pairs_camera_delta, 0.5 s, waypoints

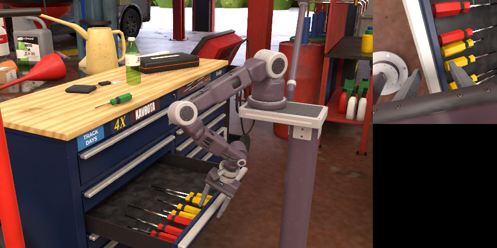R 87 299 1356, -31 83 47, -83 -47 28, 64. Camera 801, -1 -94 -34

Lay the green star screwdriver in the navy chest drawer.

position x=+5 y=-12 z=-7 rotation rx=-0.5 ry=+0.5 rz=-1.5 grip=+12
